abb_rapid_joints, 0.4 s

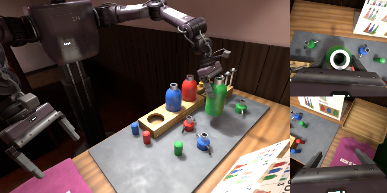R joints 115 50 -123 85 -50 13 -79, 646 -278 255, 39 22 -89, 48 -88 0, 110. L joints 96 40 -112 58 -51 3 -65, 724 354 189, 46 2 -89, 4 -100 0, 80. Torso joints 785. Base. Camera 1024 -270 585, -68 51 -53, 64 76 -8
T_ROB_R: MoveAbsJ [114.5,49.7,-123.3,84.8,-49.7,13.2,-79.2], vmax, fine, tool0;
T_ROB_R: g_MoveTo 110.0;
T_ROB_L: MoveAbsJ [96.0,39.7,-112.5,58.1,-50.7,2.6,-65.0], vmax, fine, tool0;
T_ROB_L: g_MoveTo 79.7;
Set_torso [785.4];
Set_base [0.0,0.0,0.0];

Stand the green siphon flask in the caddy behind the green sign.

T_ROB_R: MoveAbsJ [114.5,49.7,-123.3,84.7,-49.7,13.2,-79.2], vmax, fine, tool0;
T_ROB_L: MoveAbsJ [101.3,40.9,-111.3,75.4,-56.4,-5.0,-52.4], vmax, fine, tool0;
T_ROB_L: g_MoveTo 70.3;
Set_base [-0.1,0.1,0.0];
